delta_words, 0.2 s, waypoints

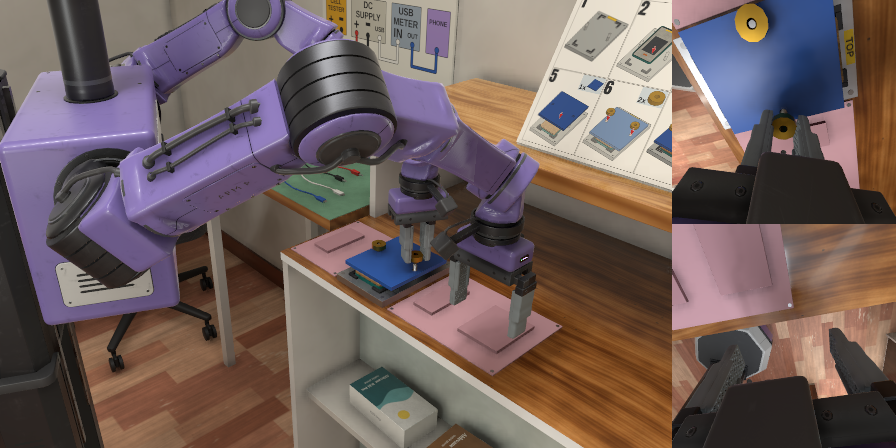R 207 538 759, 0 100 0, 64 0 -77, 94. L 134 584 1001, 0 100 0, 97 0 22, 25. Base. Camera 654, -1 46 89, 100 2 0

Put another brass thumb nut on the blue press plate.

R right 0 L down 7 tipaway 0 close 25 B500500500
